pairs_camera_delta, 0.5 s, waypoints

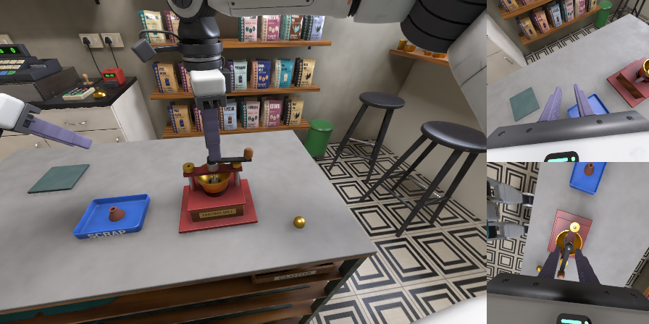R -68 -30 418, 0 78 62, -30 -60 75, 38. L -384 -48 435, 15 24 96, 97 16 -20, 32. Base. Camera 434, 0 -78 -63

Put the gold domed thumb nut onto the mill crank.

R: position x=+105 y=+21 z=-22 rotation rx=-0.2 ry=-43.9 rz=-34.8 grip=+3 | L: position x=+0 y=+0 z=+0 rotation rx=+0.1 ry=+0.0 rz=-0.2 | base forward=-1 left=+0 turn_left=+0.0
